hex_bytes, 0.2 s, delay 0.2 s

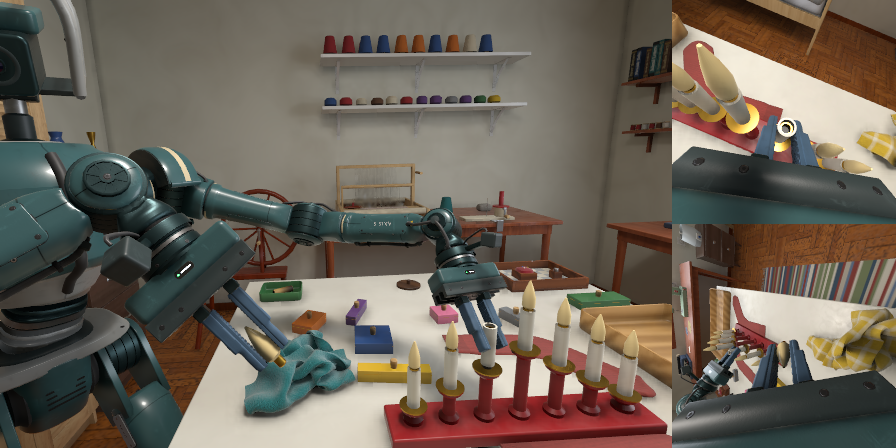R -74 186 313, 67 74 -6, -68 58 -44, 17. L 230 290 488, 18 71 -68, -97 1 -26, 20. Base. Camera 1206, -1 20 98, 100 3 0

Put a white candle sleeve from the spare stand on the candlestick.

800800800800800800DF07EF7FC803800800800B3C800800800
